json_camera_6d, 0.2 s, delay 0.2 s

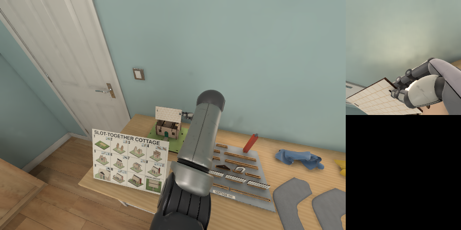R 59 -6 775, -96 -18 21, 24 -22 94, 0, tips 13 32 104, 20 42 105, 7 44 105, -8 34 49. Base. Head -75 40. Camera 715, 0 -76 -64
{"arm": {"position": [0.059, -0.006, 0.775], "rotation": [0.120, -0.959, -0.258, 0.245, -0.223, 0.944], "gripper": 0.000, "thumb": [0.013, 0.032, 0.104], "index": [0.020, 0.042, 0.105], "middle": [0.007, 0.044, 0.105], "ring": [-0.008, 0.034, 0.049]}, "base": [0.000, 0.000, 0.000], "head": [-1.301, 0.698]}

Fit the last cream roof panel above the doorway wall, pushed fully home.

{"arm": {"position": [0.052, 0.015, 0.768], "rotation": [0.174, -0.984, -0.046, 0.185, -0.013, 0.983], "gripper": 0.000, "thumb": [0.017, 0.060, 0.089], "index": [0.015, 0.027, 0.098], "middle": [0.004, 0.031, 0.097], "ring": [-0.008, 0.035, 0.048]}, "base": [0.000, 0.000, 0.000], "head": [-1.299, 0.699]}
